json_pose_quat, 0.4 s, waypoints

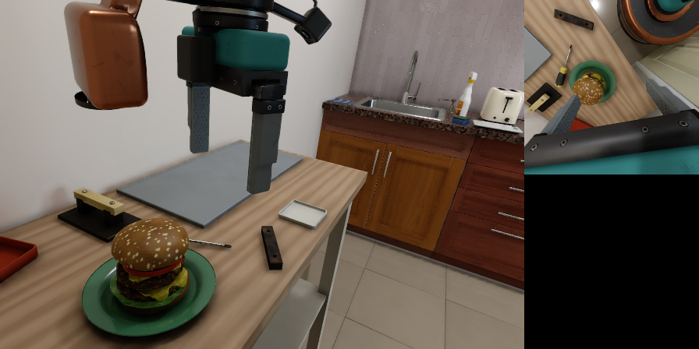R 489 -17 216, 0 0 -100, -84 55 0, 106. Camera 361 264 331, 27 -88 -39, -94 -33 9
{"arm": {"position": [0.489, -0.017, 0.216], "rotation": [0.000, 0.474, -0.880, 0.000], "gripper": 0.106}}

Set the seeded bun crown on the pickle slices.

{"done": true}
